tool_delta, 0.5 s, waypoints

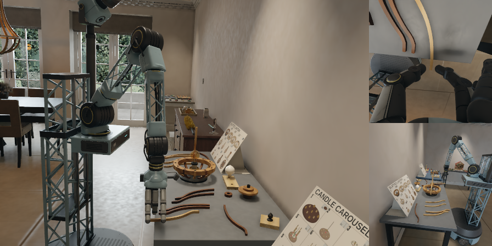R -97 609 1159, 0 100 0, 14 0 -99, 21, tips 0 -23 176, 30 122 159, 0 21 178, -30 121 160. Base. Camera 674, 1 20 98, 100 -5 0

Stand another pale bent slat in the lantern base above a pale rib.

R482502546500500507499t500500500i500502498m500500500r500504496 B500500500
